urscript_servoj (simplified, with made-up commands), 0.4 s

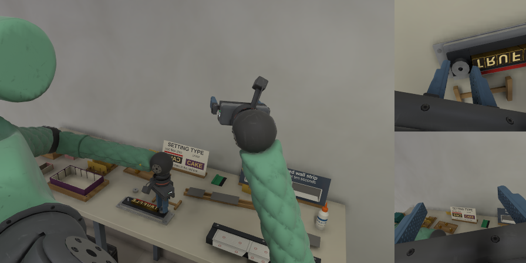R joints 45 25 -15 141 -127 72 22, 618 -66 593, 64 77 -7, 76 -64 -5, 110. L joints 48 55 -68 122 -117 90 58, 603 242 54, 1 0 -100, 6 100 0, 32. Torso joints 766. Camera 24 -533 859, 63 65 -43, 73 -68 4
right: servoj([0.7835, 0.4423, -0.2671, 2.4584, -2.2080, 1.2633, 0.3893])
right: rq_move(0)
left: servoj([0.8315, 0.9618, -1.1787, 2.1265, -2.0457, 1.5713, 1.0170])
left: rq_move(181)
set_torso([0.766])

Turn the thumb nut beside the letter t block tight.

right: servoj([0.7864, 0.4419, -0.2673, 2.4574, -2.2075, 1.2648, 0.3904])
left: servoj([0.7402, 0.9367, -1.0656, 2.1264, -2.0772, 1.6290, 1.8828])
set_torso([0.765])
